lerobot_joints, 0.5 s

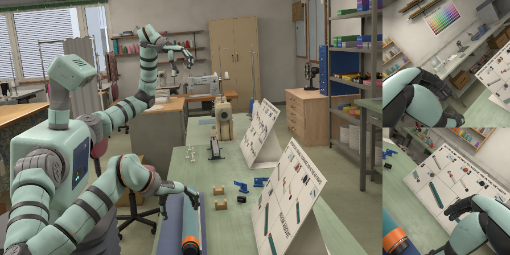R joints 16 68 13 134 94 -83 57, 443 -275 170, 15 25 -96, 95 24 21, 69, tips 13 -2 104, 18 80 105, 4 80 106. L joints 93 71 -6 97 132 -129 81, 468 256 505, 24 -28 -93, -92 25 -31, 34, tips 13 -16 105, 18 -63 105, 3 -62 105. Torso joints 198. Base. Camera 509 -1244 599, -2 98 -21, 100 0 -8
{"right_j1.pos": 16.3, "right_j2.pos": 68.5, "right_j3.pos": 12.7, "right_j4.pos": 134.1, "right_j5.pos": 93.6, "right_j6.pos": -82.6, "right_j7.pos": 57.3, "right_grip.pos": 86, "right_thumb_x.pos": 12.9, "right_thumb_y.pos": -1.8, "right_thumb_z.pos": 104.5, "right_index_x.pos": 18.2, "right_index_y.pos": 80.1, "right_index_z.pos": 105.4, "right_middle_x.pos": 3.8, "right_middle_y.pos": 80.4, "right_middle_z.pos": 105.6, "left_j1.pos": 92.8, "left_j2.pos": 70.5, "left_j3.pos": -6.3, "left_j4.pos": 97.5, "left_j5.pos": 132.2, "left_j6.pos": -129.3, "left_j7.pos": 81.5, "left_grip.pos": 42, "left_thumb_x.pos": 13.1, "left_thumb_y.pos": -15.7, "left_thumb_z.pos": 104.6, "left_index_x.pos": 17.8, "left_index_y.pos": -62.8, "left_index_z.pos": 105.1, "left_middle_x.pos": 3.4, "left_middle_y.pos": -62.2, "left_middle_z.pos": 104.7, "t1.pos": 197.8, "forward.pos": 0.0, "left.pos": 0.0, "turn_left.pos": 0.0}

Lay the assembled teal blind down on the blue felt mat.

{"right_j1.pos": 16.2, "right_j2.pos": 68.5, "right_j3.pos": 13.0, "right_j4.pos": 133.8, "right_j5.pos": 94.2, "right_j6.pos": -82.6, "right_j7.pos": 56.9, "right_grip.pos": 86, "right_thumb_x.pos": 12.9, "right_thumb_y.pos": -2.1, "right_thumb_z.pos": 104.5, "right_index_x.pos": 18.2, "right_index_y.pos": 80.2, "right_index_z.pos": 105.4, "right_middle_x.pos": 3.9, "right_middle_y.pos": 80.6, "right_middle_z.pos": 105.6, "left_j1.pos": 92.9, "left_j2.pos": 70.6, "left_j3.pos": -6.4, "left_j4.pos": 97.4, "left_j5.pos": 132.2, "left_j6.pos": -129.3, "left_j7.pos": 81.5, "left_grip.pos": 42, "left_thumb_x.pos": 12.9, "left_thumb_y.pos": -15.7, "left_thumb_z.pos": 104.6, "left_index_x.pos": 17.8, "left_index_y.pos": -62.7, "left_index_z.pos": 105.1, "left_middle_x.pos": 3.4, "left_middle_y.pos": -62.1, "left_middle_z.pos": 104.6, "t1.pos": 197.8, "forward.pos": 0.0, "left.pos": -0.2, "turn_left.pos": 0.0}
